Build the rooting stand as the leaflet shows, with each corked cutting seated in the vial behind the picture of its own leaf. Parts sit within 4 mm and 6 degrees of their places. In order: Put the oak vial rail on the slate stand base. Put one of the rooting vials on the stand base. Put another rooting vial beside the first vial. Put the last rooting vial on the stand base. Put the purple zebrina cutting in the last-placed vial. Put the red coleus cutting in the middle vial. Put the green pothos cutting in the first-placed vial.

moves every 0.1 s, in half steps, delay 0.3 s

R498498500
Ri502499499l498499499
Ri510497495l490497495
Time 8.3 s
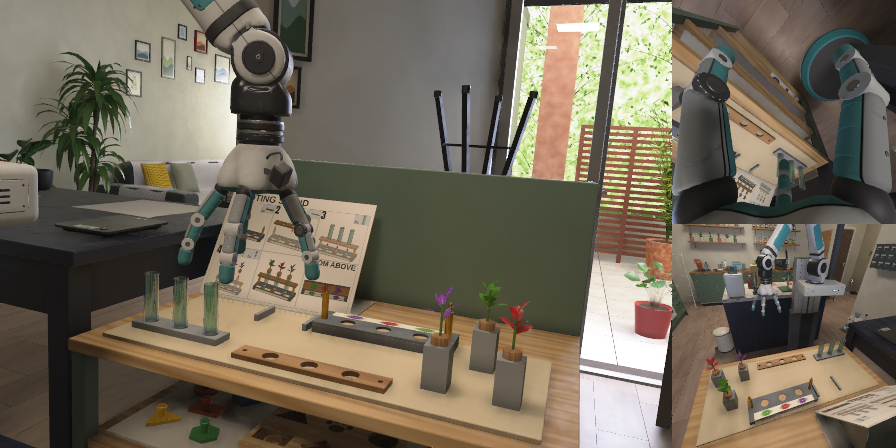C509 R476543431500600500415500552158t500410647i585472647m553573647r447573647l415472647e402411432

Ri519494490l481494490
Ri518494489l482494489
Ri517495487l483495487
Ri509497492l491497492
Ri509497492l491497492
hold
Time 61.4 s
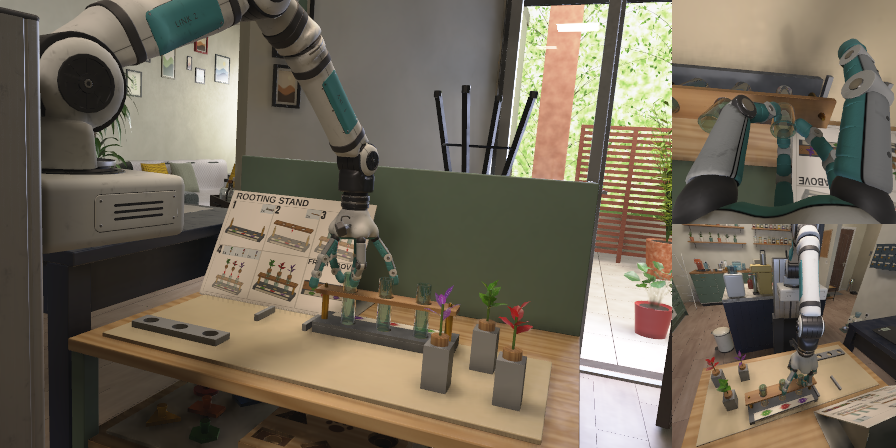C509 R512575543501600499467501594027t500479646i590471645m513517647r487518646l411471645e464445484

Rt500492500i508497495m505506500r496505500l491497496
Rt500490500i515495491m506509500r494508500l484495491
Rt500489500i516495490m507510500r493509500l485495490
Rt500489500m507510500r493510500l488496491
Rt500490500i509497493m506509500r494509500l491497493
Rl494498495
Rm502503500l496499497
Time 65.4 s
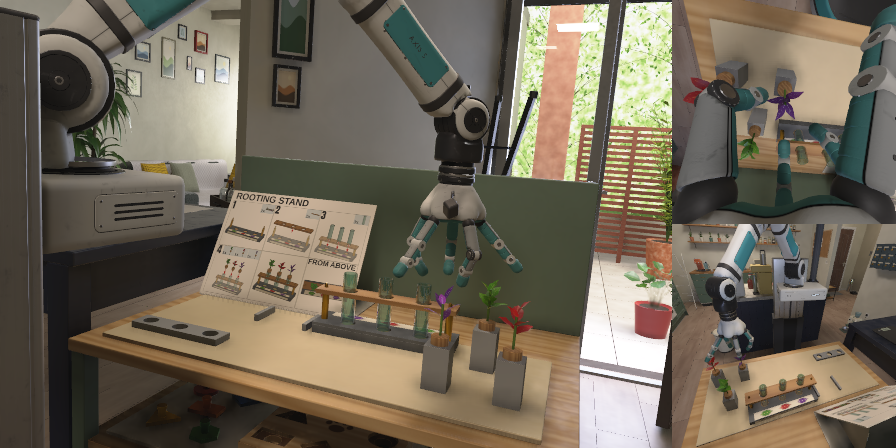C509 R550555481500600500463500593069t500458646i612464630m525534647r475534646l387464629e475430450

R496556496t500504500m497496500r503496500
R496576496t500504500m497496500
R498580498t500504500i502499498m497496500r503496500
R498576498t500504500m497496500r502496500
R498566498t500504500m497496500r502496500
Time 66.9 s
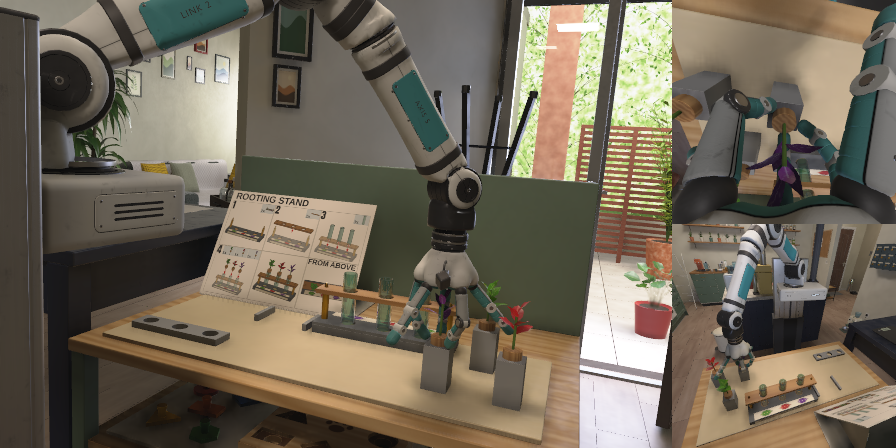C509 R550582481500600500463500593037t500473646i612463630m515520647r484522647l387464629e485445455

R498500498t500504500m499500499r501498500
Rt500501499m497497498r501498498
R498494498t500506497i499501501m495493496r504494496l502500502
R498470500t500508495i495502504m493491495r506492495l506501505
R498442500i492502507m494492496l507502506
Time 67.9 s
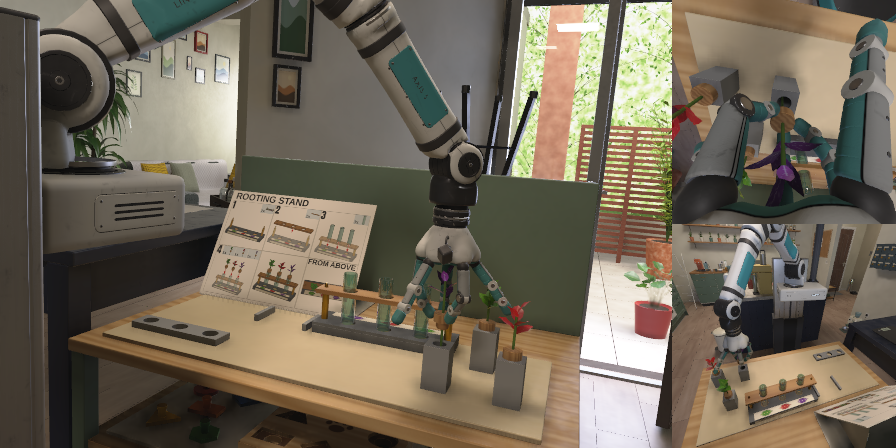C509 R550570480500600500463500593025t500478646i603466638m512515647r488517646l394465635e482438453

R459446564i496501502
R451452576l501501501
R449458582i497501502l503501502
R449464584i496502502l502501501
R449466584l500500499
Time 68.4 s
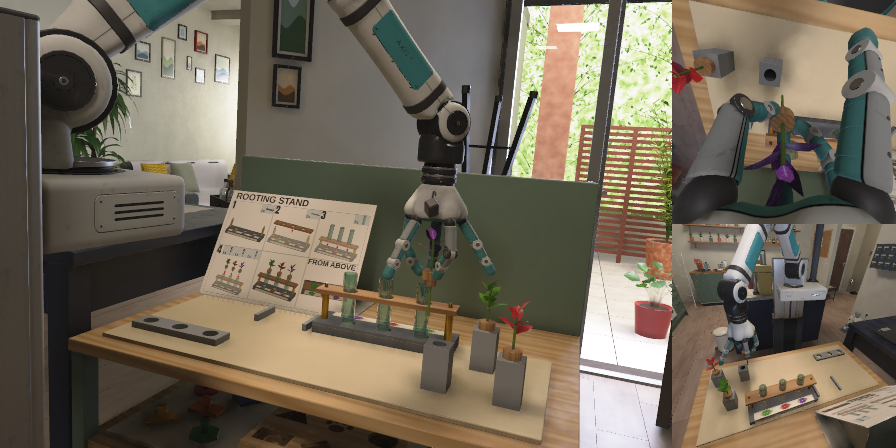C509 R543555491500600500463500593025t500478646i597468641m512515647r488517646l400467640e473430454

R447470584t500509496r506494496l501500500
R447472584t500508497i497501501l504501502
R447476586i496501502l506502503
R447480586t500508496r505494497
R447486586l504502502
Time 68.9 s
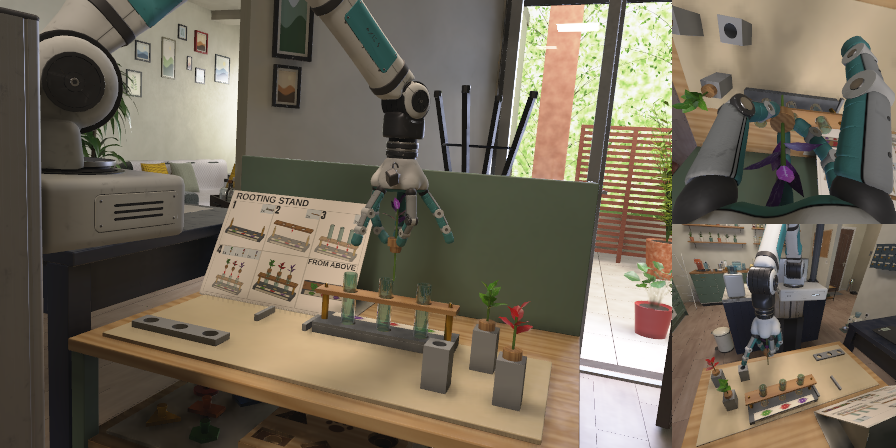C509 R530546514500600500463500593025t500478646i593470644m512515647r488517646l403468641e464426462

R449494582
R457504568
R468516550
R482524528
R494526508
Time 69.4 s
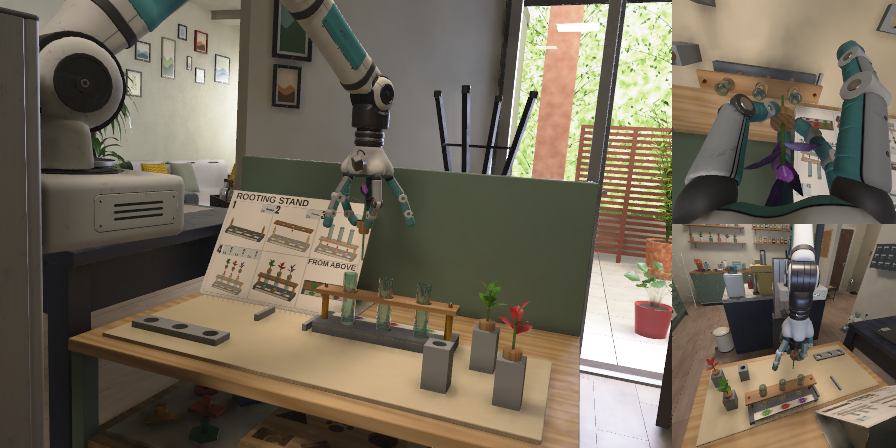C509 R516543537500600500463501593025t500478646i589471645m512515647r488517647l409471644e457427471

R500516498
R500506496
hold
hold
hold
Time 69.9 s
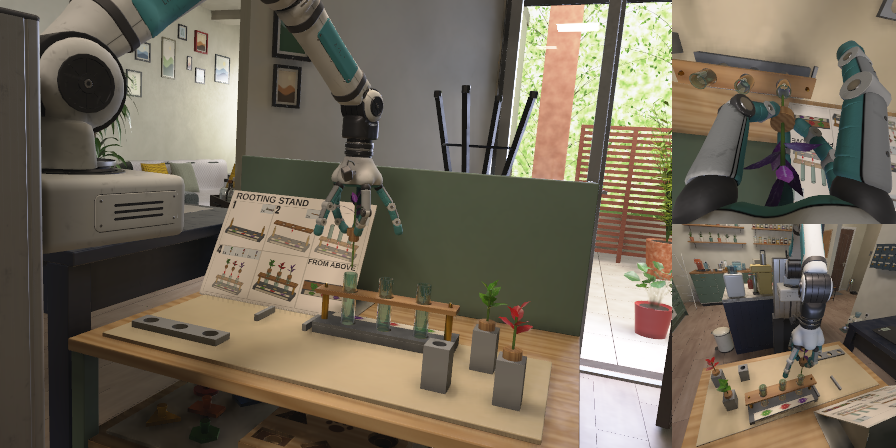C509 R512548543500600500463500593025t500478646i589471645m512515647r488517647l410471645e457431476

hold
R500498496
R502498494
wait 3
R496520500500498502500
R496542500
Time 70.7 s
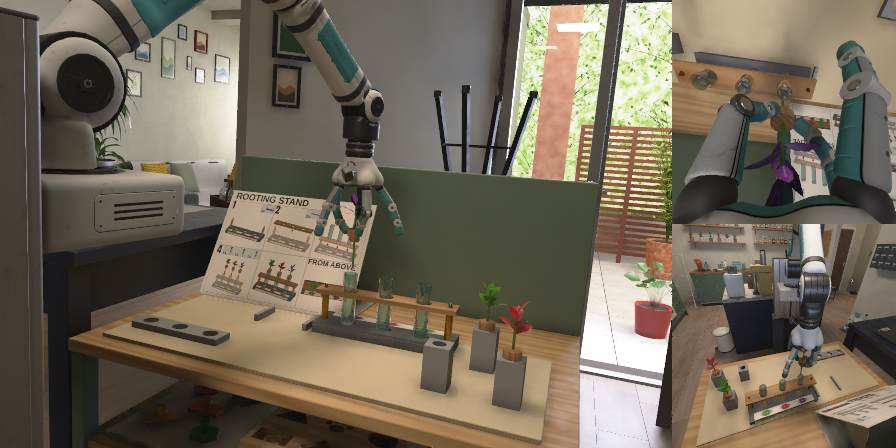C509 R513548542500600500463500593025t500478646i589471645m512515647r488517647l410471645e457431476

R498556500
R500556500
R498548498
R498536496
R500528496
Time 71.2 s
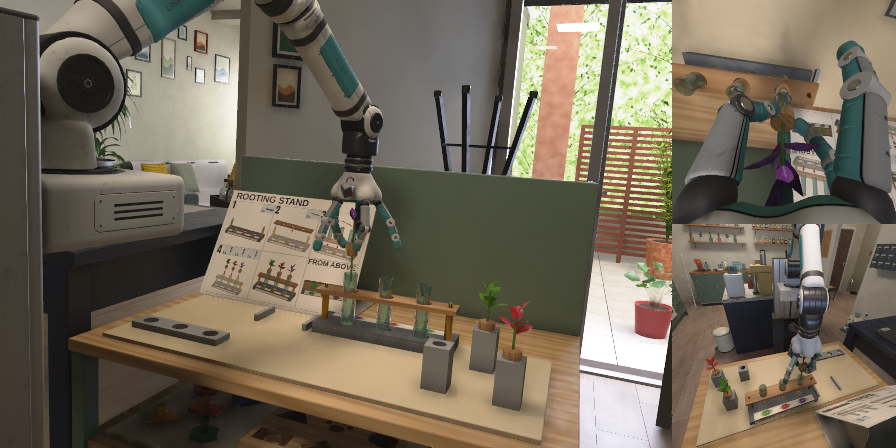C509 R512558543499600500462500593025t500478646i589471645m512515647r488517647l410471645e459434479

R500522498
R500520498
R500518498
hold
hold
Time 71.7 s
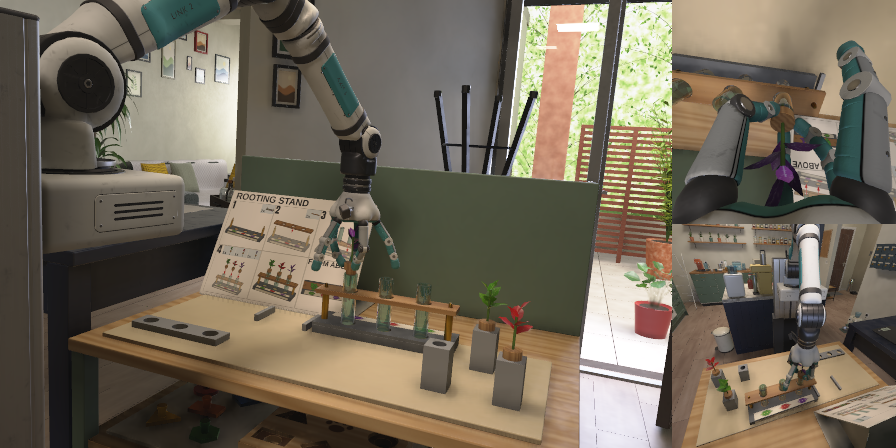C509 R512567543499600500462500593025t500478646i589471645m512515647r488517647l410471645e462439482

R498500496t500509495r507493495l501500501
Rt500508496r506494496
R500500498t500506497m496495497r504496497l501500500
Rt500502499m498498499r501499499
Rt500499500m500501500r499500500l499500499
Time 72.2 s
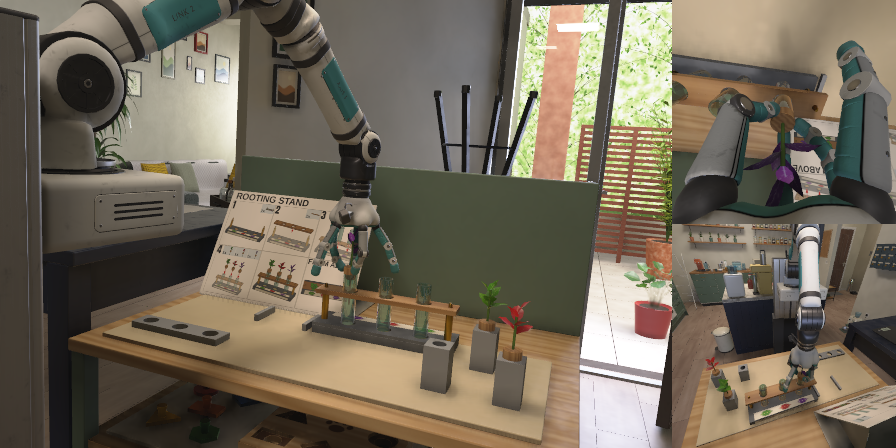C509 R512569543499600500462500593025t500478646i589471645m512515647r488517646l410471645e462441482

Rr499500500
Rt500499500m501501500r500501500
Rt500499500r500501500
Rt500497500m502502500r498503500
Rt500493500i508497496m504507499r496506500l492497496
Rt500490500i513496492m506510499r494508500l485495491
Rt500489501i516495489m507511500r493509500l485495490
Rt500489500i513496491m507510500r493509500l488496491
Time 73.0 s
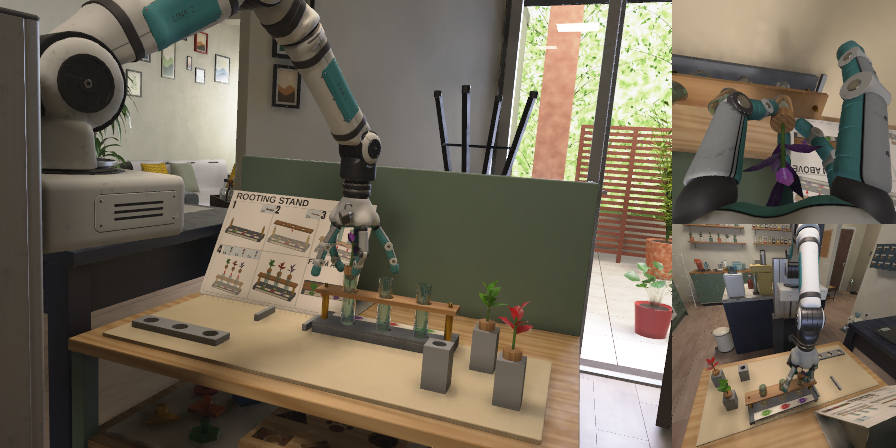C509 R512569543499600500462500593032t500474646i589471645m514518647r486519647l409471644e462441482

Rt500490500i509497493m506509500r494509500l491497493
Rt500495500i507498495r496506500
Ri505498496l496498497
R500494498i503499497m501501500
R500474498
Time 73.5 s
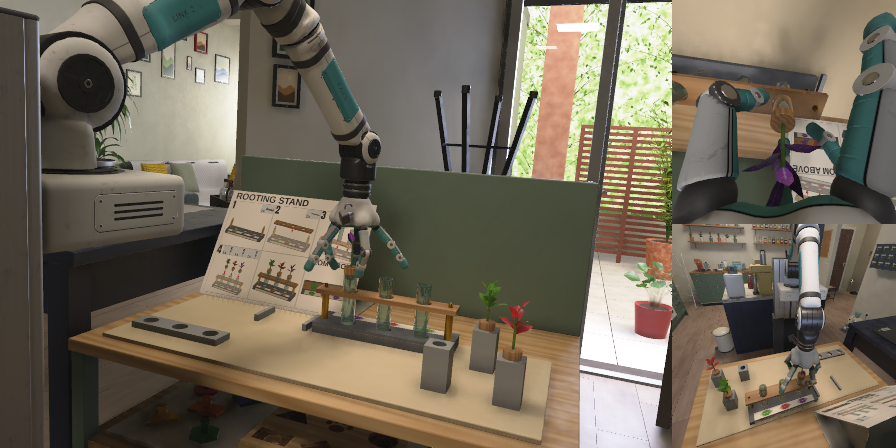C509 R512569543499600500462500593065t500458646i608465633m523532646r477532647l390465632e462441482

R500450498i501500499
R498436496i502499498
R498434496l498500498
R500434498i504499496
R500434498
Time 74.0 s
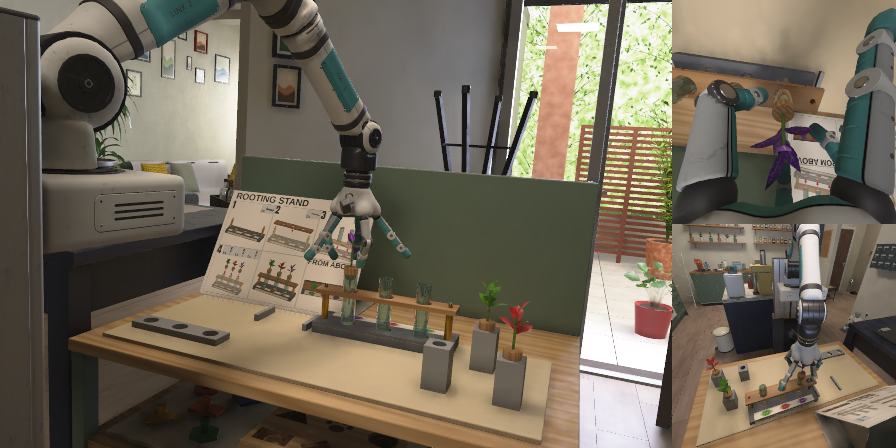C509 R512562543499600500462500593069t500457647i610464632m525534646r475534647l389464631e461438481

R500436498l497499497
R502438496
R508448488
R518458476
R538472452l498499498
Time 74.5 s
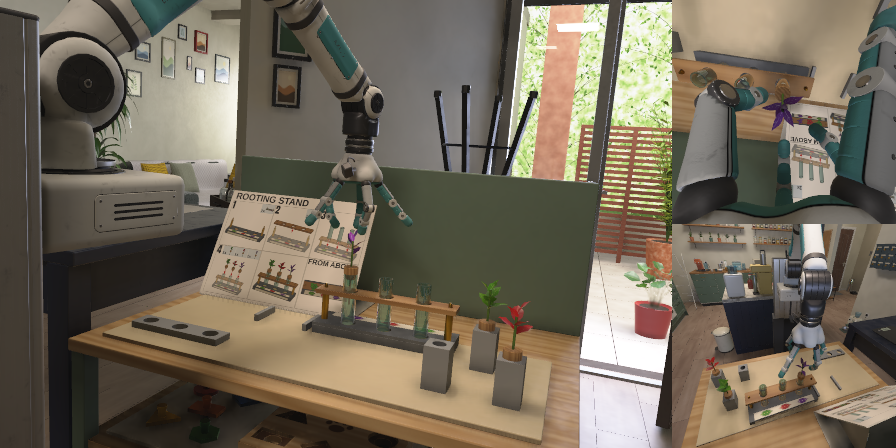C509 R512545543499600500462500593069t500457647i611464631m525534646r475534647l389464631e457430476

R559480433
R567490421l499499499
R569496419
R569500419
R569502419
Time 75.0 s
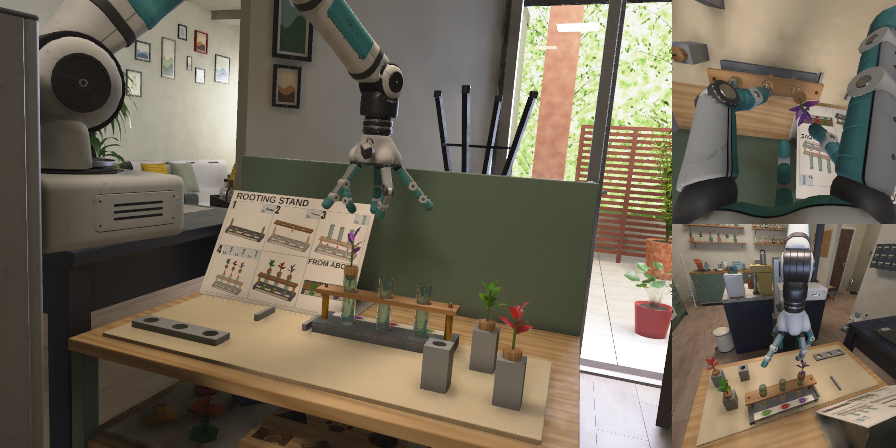C509 R522536532499600500462500593069t500457647i611464631m525534646r475534647l387463629e458426469

R569506419
R567508421
R567510421
R567510421
R567512421
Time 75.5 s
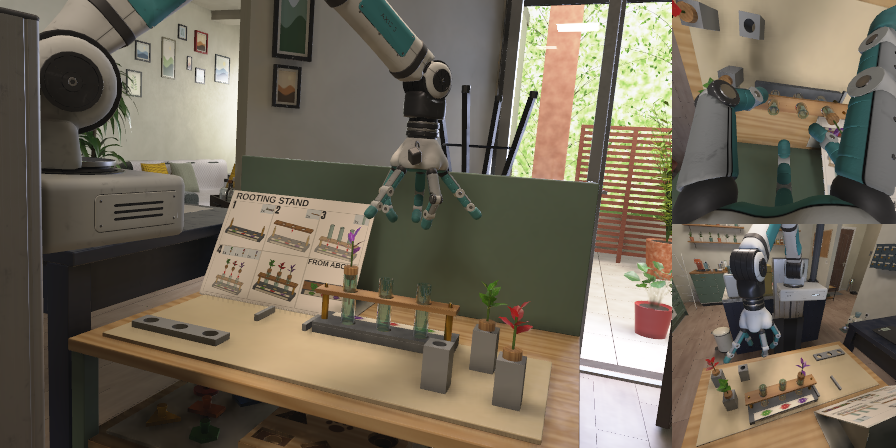C509 R541538510499600500462499592069t500457647i611464631m525534646r475534647l387463629e466427461

R567514421
R567518421500500498500
R565520423
R563524423
R561528427
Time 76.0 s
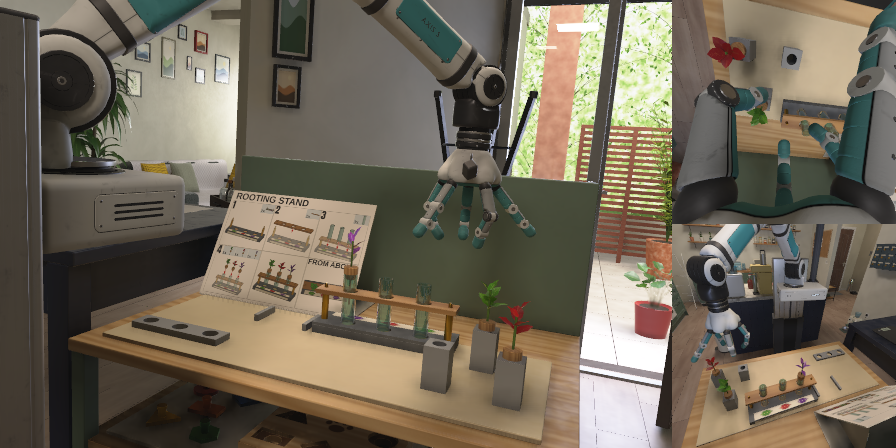C509 R560541489499600500462499592069t500457647i611464631m525534646r475534647l387463629e476432454

R551532438
R536534456
R518534476
R504530492
R496516498
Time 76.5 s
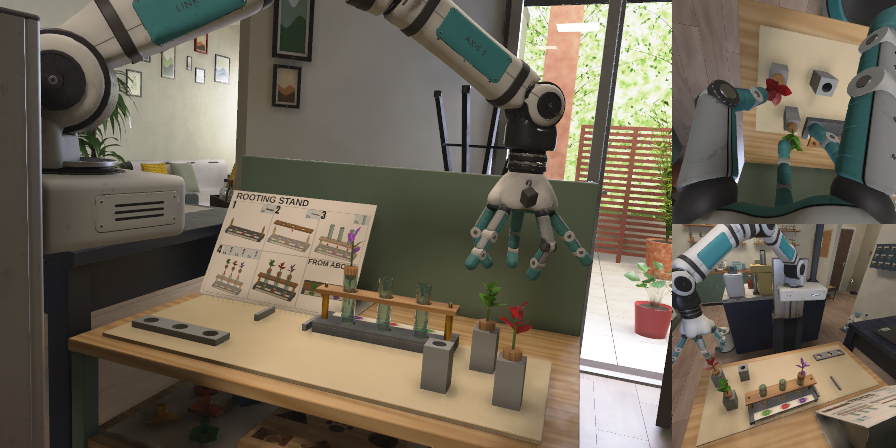C509 R576549471499600500462499592069t500457647i611464631m525534646r475534647l387463629e487442446

R496504500500502498500
hold
hold
hold
hold
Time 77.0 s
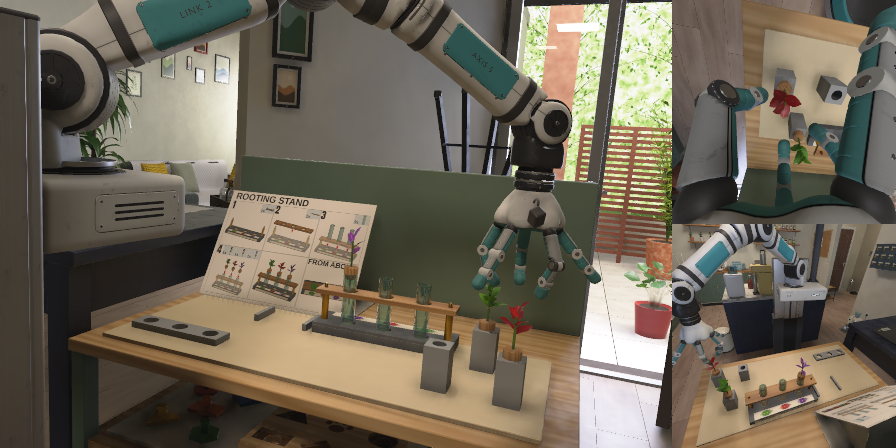C509 R578555469500600500463500593069t500457647i611464631m525534646r475534647l387463629e490447446

R494498500
hold
R494496500
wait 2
R498498500
R498514500t500503500i502499498m498497500r502497500
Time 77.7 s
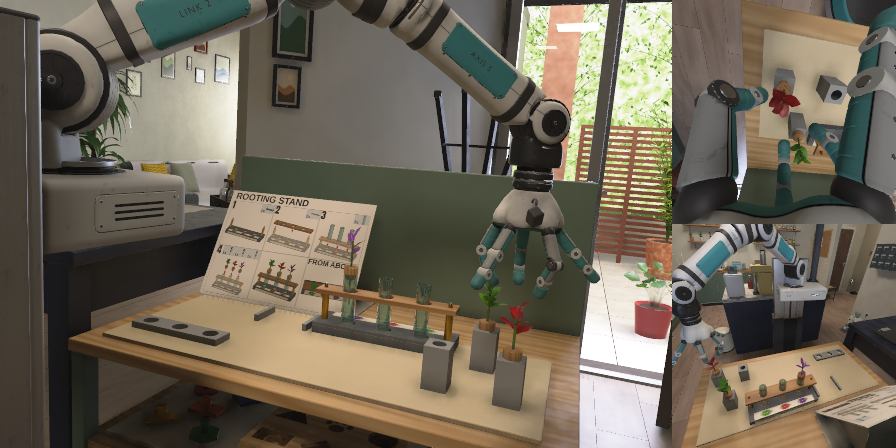C509 R577555469500600500463500593069t500457647i611464631m525534646r475534647l387463629e489446446

R496542498t500505500m497496500r503496500
R496566496t500505500r503496500
R498578496t500505500m497496500r503496500
R498578498t500505500m497496500r503496500
R496570500t500505500m497496500r503496500
R496556500t500505500m497496500r503496500
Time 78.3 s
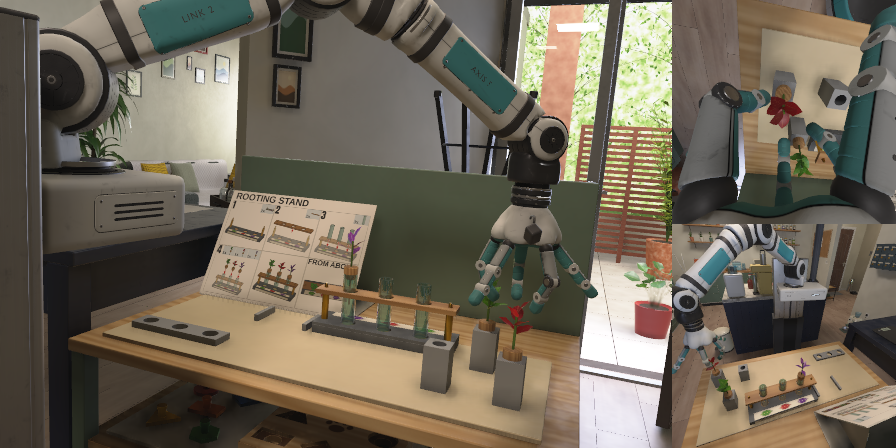C509 R577563469500600500463500593060t500462646i611464631m522531646r478531647l387463629e492450446

R496540500t500505500m497496500r503496500
R498524498t500505500m497496500r503496500
R498508498t500505500m497496500r503496500
Rt500505500m497496500r503496500
Rt500505500m497496500r503496500
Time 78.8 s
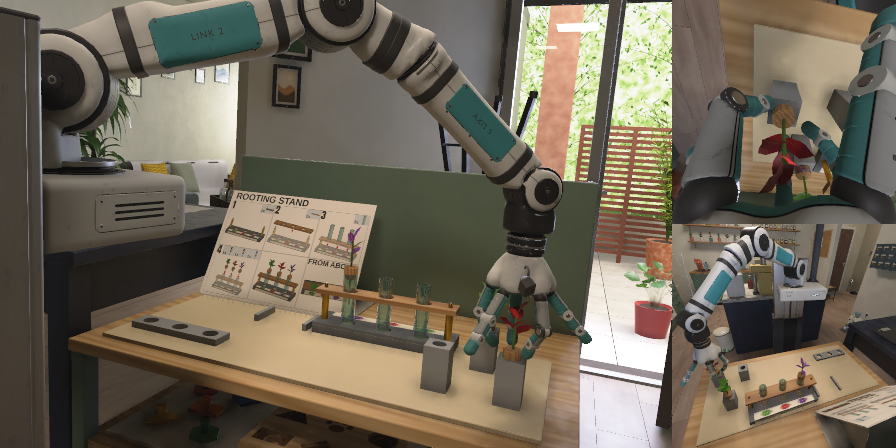C509 R577581469499600500463500593045t500470646i611464631m518525646r482525647l387463629e496460447

Rt500505500m497496500r503496500
Rt500505500m497496500r503496500
R498498500t500505500m497496500r503496500
Rt500501499m500499499r501499499
Rt500505497i500500499m497496497r503496497l501501501
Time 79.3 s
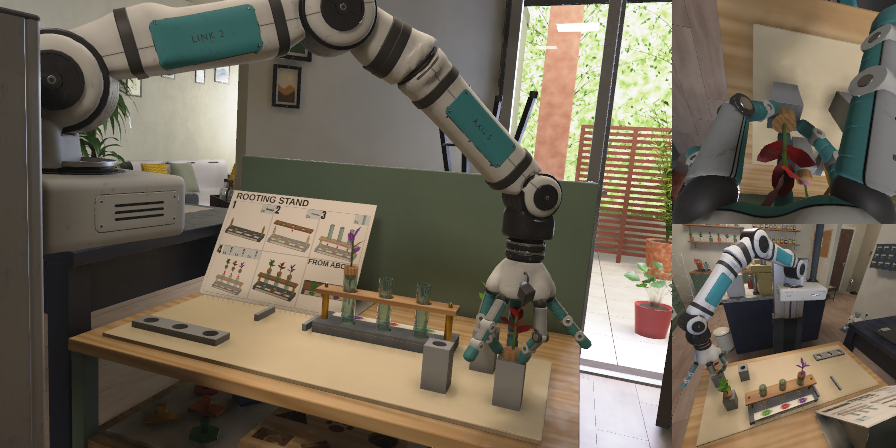C509 R577582469500600500463500593031t500478647i611464631m514519647r486519647l387463629e496461447

Rt500510494i497501502m494492495r505492495l504502504
Rt500513493i494502505m493490494r507490494l506502506
R496480500i495502504m493491495l506502505
R496450500i496501503l506502505
R496428500l506502505
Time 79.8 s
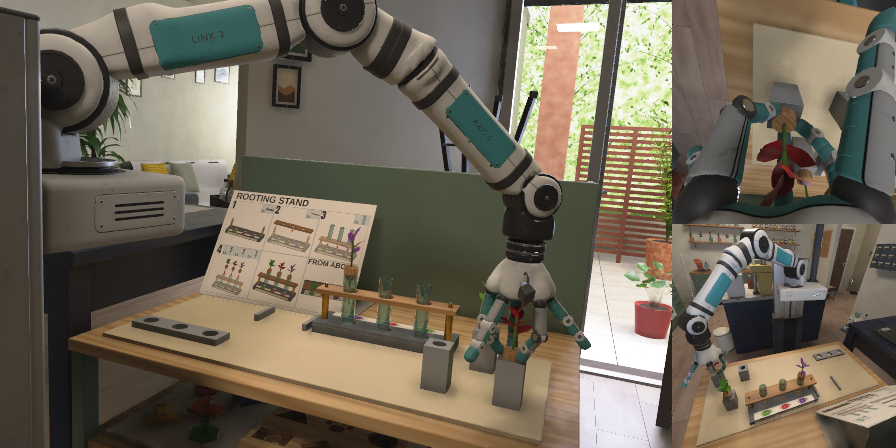C509 R577583469500600500463500593026t500480646i609465633m513517646r487518646l388464630e496461447

R498418498i499500500l506502505
R494422506
R486434516500502500500
R470444538500506500500
R455446562500512500500
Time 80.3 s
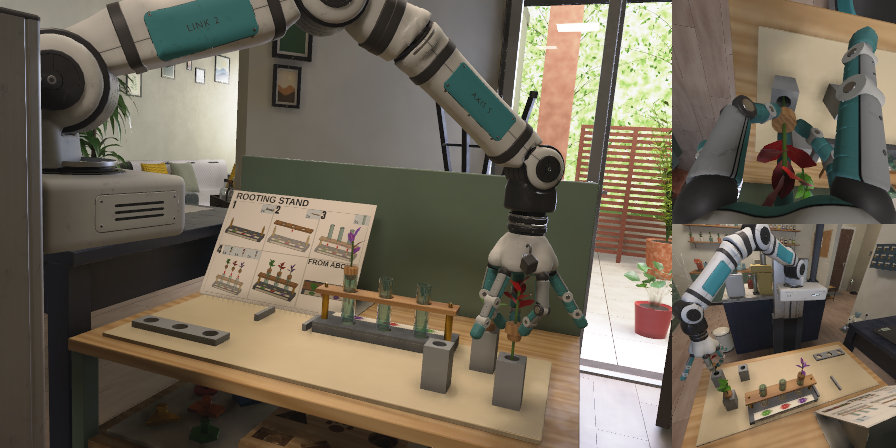C509 R577570469500600500463500593025t500480646i599468641m512517646r487517646l398467638e493453447

R443450579500514500500
R437456585500514500500
R437462585500516502500
R437468585500516502500
R437472587500516502500
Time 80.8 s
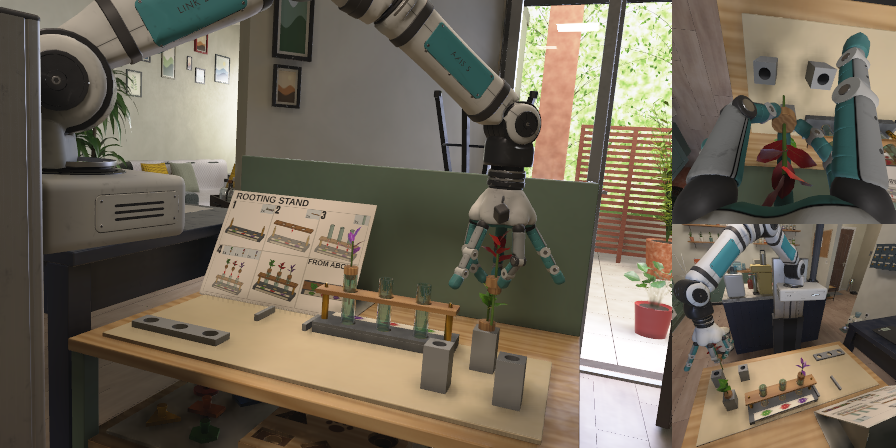C509 R569554481500600500470500595025t500480646i595469643m512517646r487517646l400468640e485441451

R435472587500516500500
R435474587500516500500
R435478587502516500500
R435484587502516502500
R435490587500516502500
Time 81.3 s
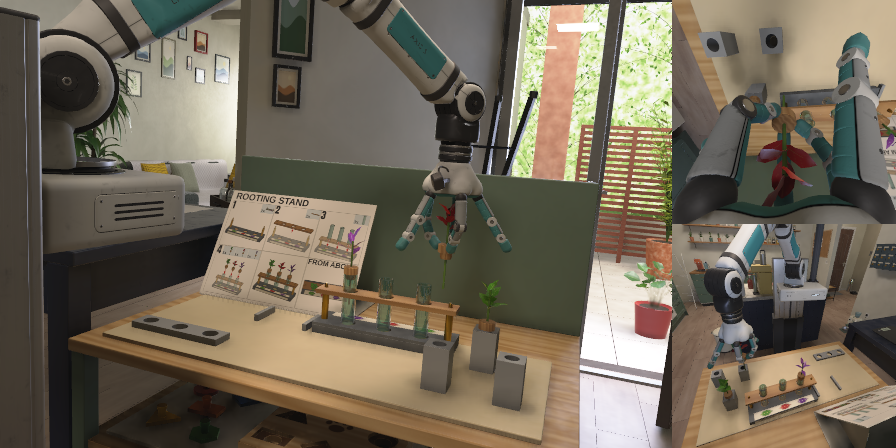C509 R552546505500600500485500599025t500480646i595469643m512517646r487517646l400468640e474434460

R443498581500514500500
R451510568502512500500
R466520546502508502500
R484526520
R496524504
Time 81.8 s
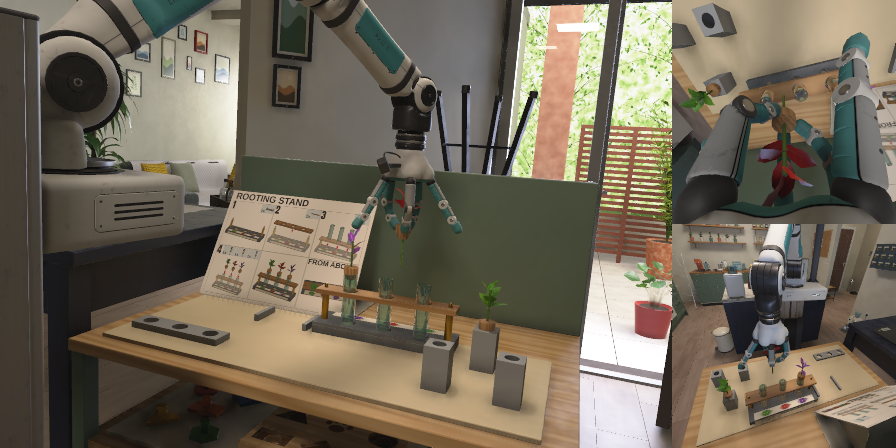C509 R535543529500600499499501600025t500480646i595469643m512517646r487517646l400468640e466433470

hold
hold
hold
hold
hold
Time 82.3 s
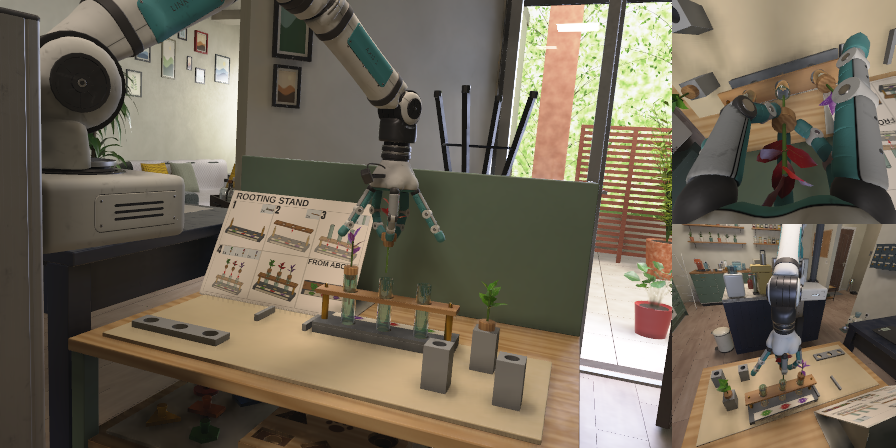C509 R530549535499600500503500600025t500480646i595469643m512517646r487517646l400468640e466436474

R502498496
hold
hold
hold
R498522498
R500544498
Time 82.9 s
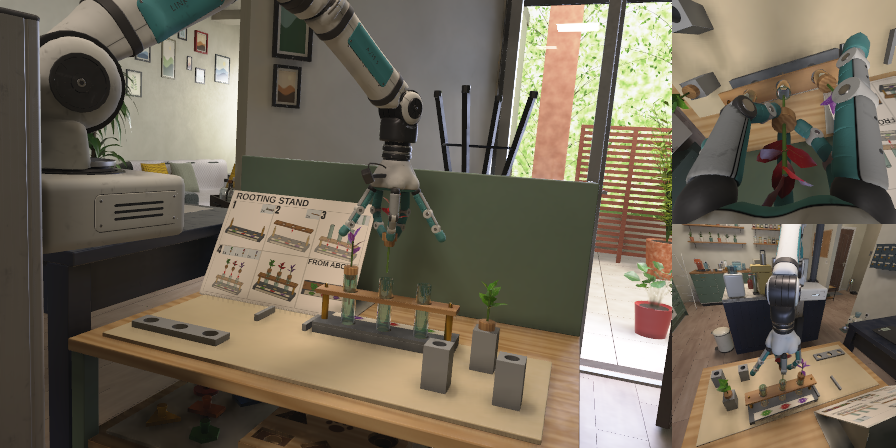C509 R531548535499600500503500600025t500480646i595469643m512517646r487517646l400468640e466436474

R500556498
R500556498
R498548498
R498534498
R500526498
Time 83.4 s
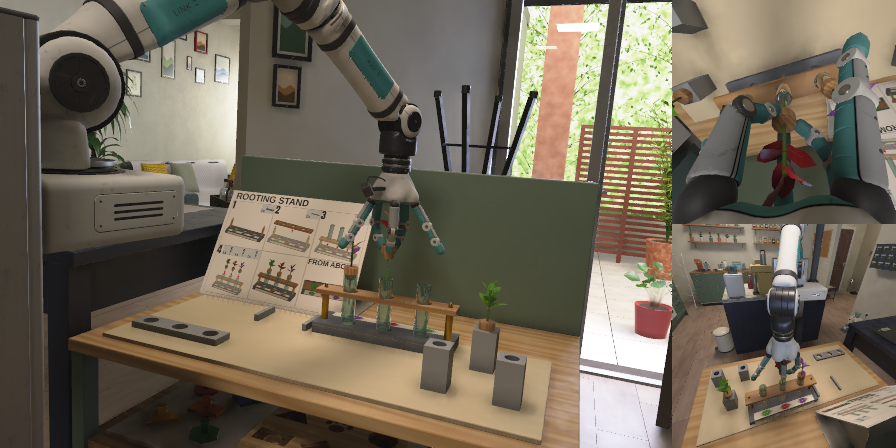C509 R531556535499600500503500600025t500480646i595469643m512517646r487517646l400468640e468439476

R500522498
R498520498
R498516498
R500510498
R500502498
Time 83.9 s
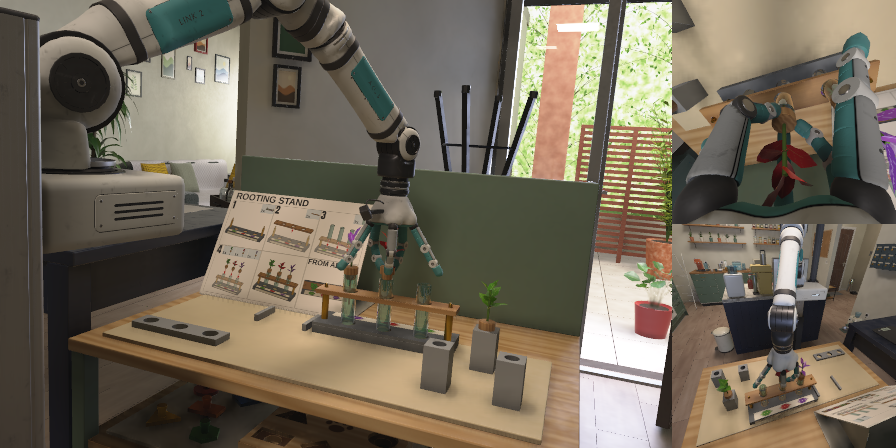C509 R531567535499600500503500600025t500480646i595469643m512517646r487517646l400468640e471445478

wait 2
Rt500506498i502499499m497495498r503496498
Rt500499500i501500500m500499500r500499500
Rm500501500r500501500
Rm500501500r500501500
Rt500500499m500501500r499501500
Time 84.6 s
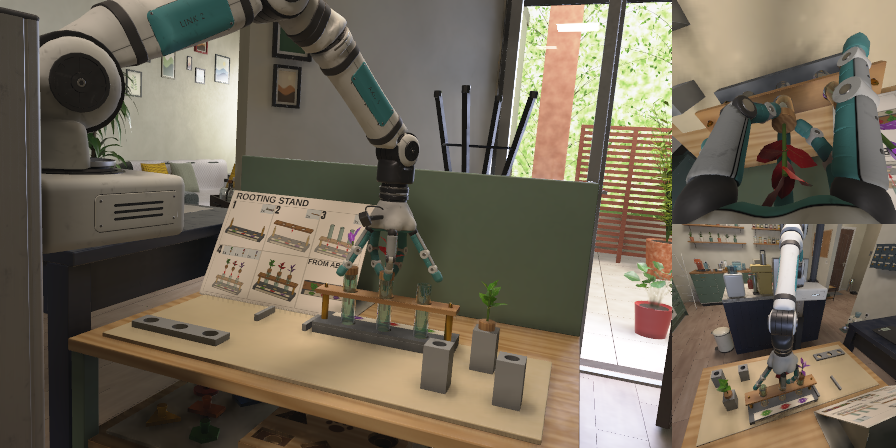C509 R531569535499600500503500600026t500480646i595469643m513517646r487517646l400468640e471446478

Rt500499500i502499499m501501500r499501500l499500499
Rt500494500i505498496m503504500r497504500l497499498
Rt500490501i510497493m505507500r495507500l492497494
Rt500488500i514496490m507509500r493509500l492497494
Rt500489500i512496490m507509500r493510500
Rt500489500i508497493m507510500r493510500l496499496
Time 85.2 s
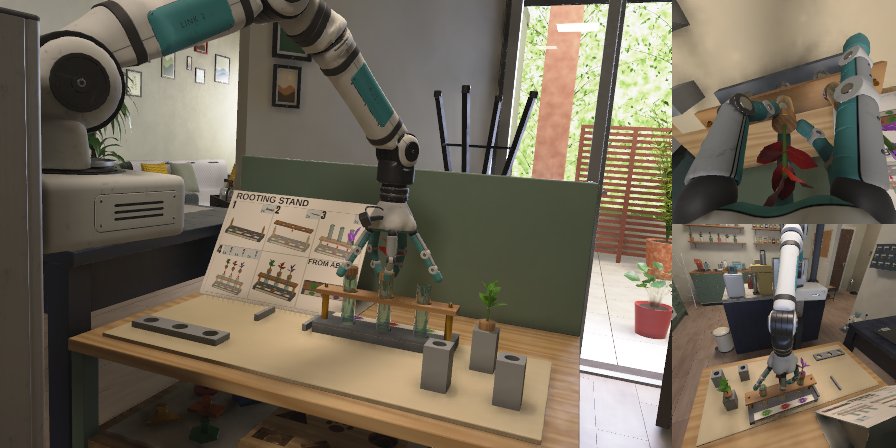C509 R531569535499600500503500600032t500477646i596469643m514520647r486520646l400467640e471446478

Ri505498495m505507500r495506500l495498495
hold
Ri502499498r499501500
R498484498
R498462498l499500499
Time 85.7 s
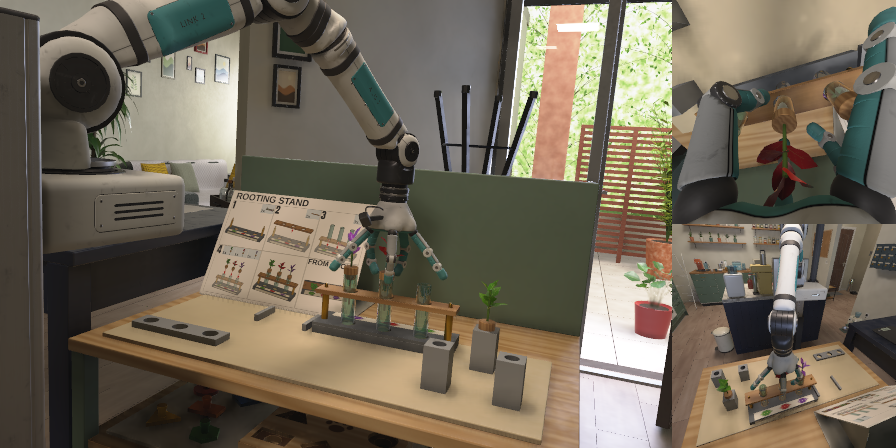C509 R531569535499600500503500600065t500459647i611464631m524533647r476533646l391464632e471446478

R500442498
R500434498
R498434498500502500500
R498434498
R500434498
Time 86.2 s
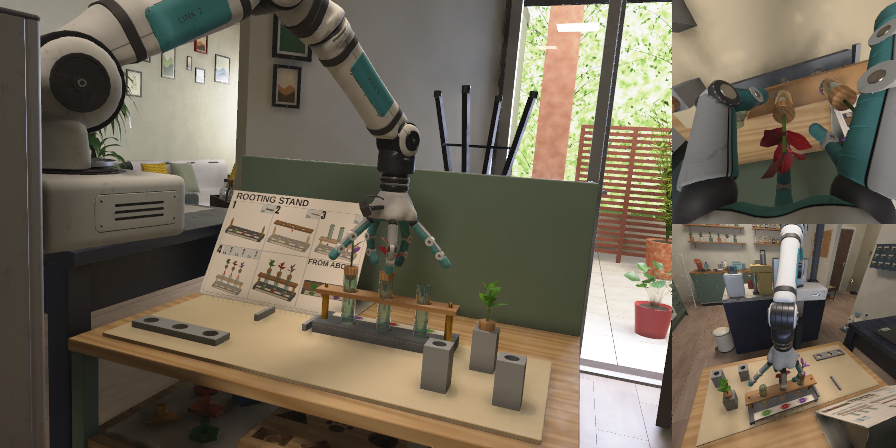C509 R531562535499600500503500600068t500458647i613463629m525534647r475534646l388463629e469442477

R500432498
R506440494
R518450484
R540464470500502500500
R564478455500504500500
